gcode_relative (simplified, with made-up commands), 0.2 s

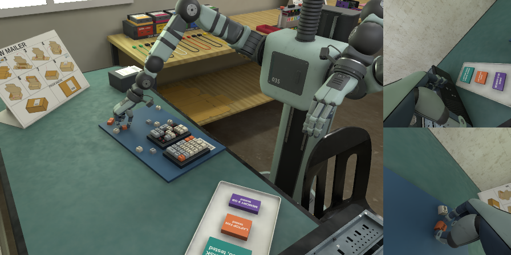R 572 -397 24, -1 -1 -100, 92 -40 0, 7, tips 13 25 105, 13 53 106, 5 36 62, -8 34 56. L 440 280 309, 0 0 -100, -100 0 0, 81, tips 13 10 103, 18 -89 104, 3 -89 105, -11 -90 102. Base. Camera 1069 532 686, -57 -62 -55, -74 67 2

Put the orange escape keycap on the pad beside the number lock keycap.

T1 G91 G1 X-0.7 Y4.3 Z17.5 A0.0 B0.1 C-1.5 S0.0
T1 M100 (thumb) 0.0 0.9 -0.7
T1 M100 (index) -0.9 1.6 -0.8
T1 M100 (middle) 0.1 0.1 -1.8
T1 M100 (ring) 0.0 0.0 -1.3
